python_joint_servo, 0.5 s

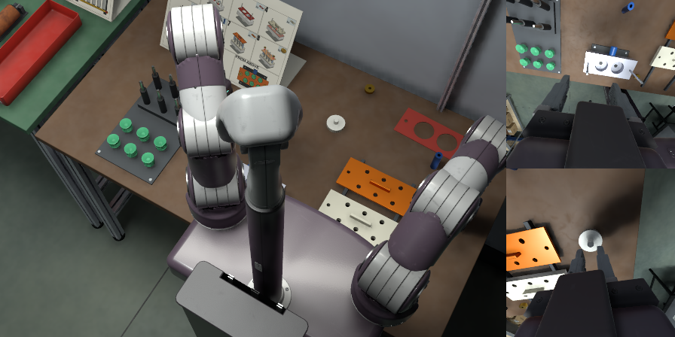R joints 8 56 29 85 0 10 -9, 429 -241 66, -1 0 -100, 0 -100 0, 25. L joints 38 7 22 125 0 25 -38, 277 357 307, 0 0 -100, 0 -100 0, 76. Torso joints 918. Base. Camera -350 -188 1573, 38 27 -89, 52 -85 -3
right.servo_j([0.142, 0.974, 0.508, 1.483, 0.005, 0.182, -0.149])
right.gripper.move(0.025)
left.servo_j([0.660, 0.123, 0.392, 2.186, 0.000, 0.441, -0.660])
left.gripper.move(0.076)
torso.move(0.918)
base.move(0.000, 0.000, 0.000)

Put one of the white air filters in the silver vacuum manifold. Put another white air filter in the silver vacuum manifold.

right.servo_j([0.134, 1.001, 0.505, 1.460, 0.005, 0.182, -0.149])
left.servo_j([0.387, 0.352, 0.458, 2.016, -0.004, 0.319, -0.382])
left.gripper.move(0.025)
base.move(0.000, 0.000, 0.001)
